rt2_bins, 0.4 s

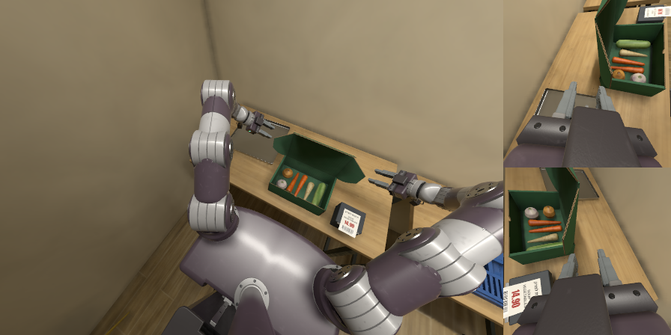R 559 -261 244, 37 72 -59, 92 -17 36, 39. L 561 248 247, 36 -72 -59, -92 -16 -36, 39. Base. Camera 2 34 887, 44 26 -86, 50 -87 0

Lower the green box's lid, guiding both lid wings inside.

0 148 155 122 112 117 153 129 148 101 122 143 116 104 129 128 128 128
